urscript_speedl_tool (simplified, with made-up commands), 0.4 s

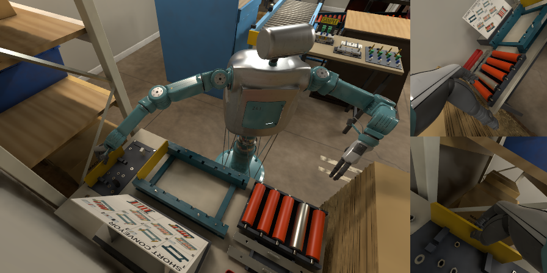R -520 870 568, -13 97 -23, -88 -1 48, 0, tips 16 38 123, 21 52 125, 7 53 125. L 564 695 434, 0 100 0, 70 0 72, 96, tips 15 12 123, 21 -106 124, 4 -106 125. Base. Camera 941, 1 76 65, 100 -1 0

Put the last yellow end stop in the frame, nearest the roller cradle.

right: speedl(in_tool([0.012, -0.001, -0.046, 0.01, 0.00, -0.01]), a=5)
right: rq_move(255)
right: set_thumb([0.000, 0.000, 0.000])
right: set_index([0.000, 0.000, 0.000])
right: set_middle([0.000, 0.000, 0.000])
left: speedl(in_tool([0.000, 0.000, 0.000, 0.00, 0.00, 0.00]), a=5)
left: rq_move(0)
left: set_thumb([0.000, 0.000, 0.000])
left: set_index([0.000, 0.000, 0.000])
left: set_middle([0.000, 0.000, 0.000])
set_base([0.000, 0.000, 0.000])
